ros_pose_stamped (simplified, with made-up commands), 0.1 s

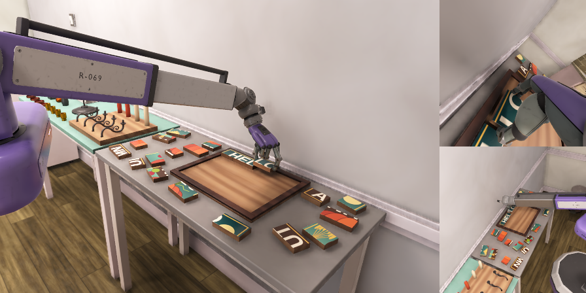R 774 248 779, -1 1 -100, 36 -93 -1, 71, tips 15 4 122, 23 90 123, 6 89 123, -8 29 64, -17 31 57. Base. Camera 240 -590 1258, 36 84 -40, 92 -38 2
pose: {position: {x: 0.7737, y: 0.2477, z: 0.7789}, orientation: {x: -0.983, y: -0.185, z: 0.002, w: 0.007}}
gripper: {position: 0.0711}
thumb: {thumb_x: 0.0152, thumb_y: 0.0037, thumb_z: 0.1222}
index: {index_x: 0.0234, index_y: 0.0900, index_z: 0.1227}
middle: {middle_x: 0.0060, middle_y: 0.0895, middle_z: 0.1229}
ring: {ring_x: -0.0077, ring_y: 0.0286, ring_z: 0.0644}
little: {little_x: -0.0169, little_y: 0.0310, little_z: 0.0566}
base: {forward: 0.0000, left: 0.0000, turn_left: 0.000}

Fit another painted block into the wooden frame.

pose: {position: {x: 0.7750, y: 0.2449, z: 0.7666}, orientation: {x: -0.981, y: -0.184, z: 0.015, w: 0.057}}
gripper: {position: 0.0561}
thumb: {thumb_x: 0.0154, thumb_y: 0.0174, thumb_z: 0.1220}
index: {index_x: 0.0229, index_y: 0.0843, index_z: 0.1237}
middle: {middle_x: 0.0060, middle_y: 0.0826, middle_z: 0.1220}
ring: {ring_x: -0.0079, ring_y: 0.0283, ring_z: 0.0641}
little: {little_x: -0.0165, little_y: 0.0310, little_z: 0.0573}
